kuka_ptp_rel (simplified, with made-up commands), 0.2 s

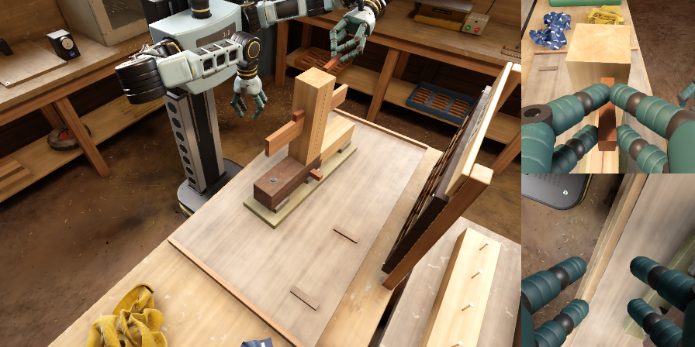R joints 117 44 -99 128 -70 86 -121, 341 -107 218, 2 1 -100, 92 39 2, 31, tips 18 -23 132, 19 24 131, -19 23 131, -19 -23 131. L joints 107 27 -82 56 -34 79 -147, 558 19 437, -6 -86 -51, -100 8 0, 0, tips 19 8 130, 19 -6 130, -19 -14 131, -19 12 131. Torso joints 667. Base. Camera 860 -722 807, -41 53 -75, 79 61 0

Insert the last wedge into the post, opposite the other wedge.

R: PTP_REL {A1 0.03, A2 0.06, A3 0.02, A4 0.11, A5 0.01, A6 -0.01, A7 0.05}
R: GRIP(30.4)
L: PTP_REL {A1 -2.97, A2 -0.32, A3 0.02, A4 0.15, A5 -0.82, A6 -0.83, A7 -2.77}
